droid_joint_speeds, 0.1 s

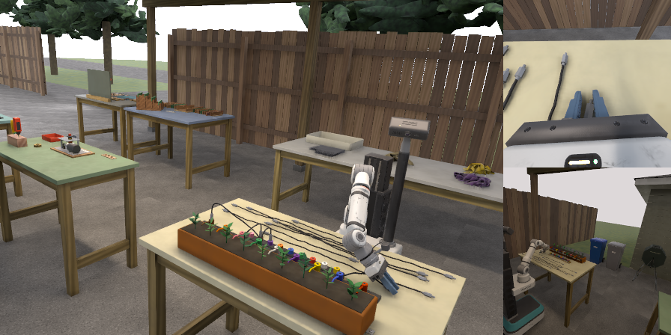R joints -23 35 86 59 60 71, 582 404 16, -12 76 -64, 99 16 1, 21. Torso joints 307. Base. Camera 1868 740 816, -74 -61 -29, -65 76 6

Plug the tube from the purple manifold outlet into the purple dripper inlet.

[0.01, -0.01, 0.02, 0.00, 0.01, -0.01, 0.81, 0.000, 0.000, 0.000, 0.00]
